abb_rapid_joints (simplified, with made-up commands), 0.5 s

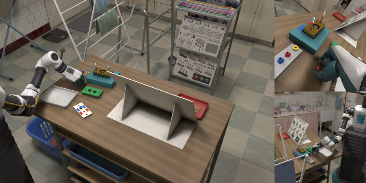R joints 35 -2 67 -40 -93 98, 565 -328 20, 22 -2 -98, -13 -99 -1, 14, tips 15 26 125, 15 67 125, 6 43 74, -10 40 66, -21 39 60. Torso joints 360. Base. Camera -612 -786 993, 76 7 -65, 9 -100 -1
MoveAbsJ [34.6,-1.6,66.9,-39.7,-92.6,98.4], v10, fine, tool0;
g_MoveTo 14.0;
Set_thumb [14.8,26.4,124.7];
Set_index [15.0,67.5,125.3];
Set_middle [6.1,43.4,73.7];
Set_ring [-9.6,40.2,65.7];
Set_little [-21.0,39.3,59.7];
Set_torso [359.6];
Set_base [0.0,0.0,0.0];

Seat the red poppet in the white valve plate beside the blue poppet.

MoveAbsJ [35.4,-1.7,70.8,-40.1,-95.4,93.3], v60, fine, tool0;
g_MoveTo 13.8;
Set_thumb [14.8,26.5,124.7];
Set_index [14.8,67.2,125.1];
Set_middle [6.0,43.1,73.4];
Set_little [-20.8,39.5,60.1];
